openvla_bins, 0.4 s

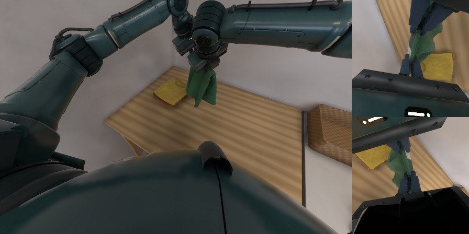R 118 -190 451, 24 2 97, 82 -54 -19, 7. L 92 -242 495, 46 39 80, -81 55 19, 7. Base. Head 14 53. Camera 1276, 0 -61 -79

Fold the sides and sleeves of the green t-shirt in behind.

114 84 161 142 126 81 10 103 88 158 143 127 81 11 128 128 128 128 128
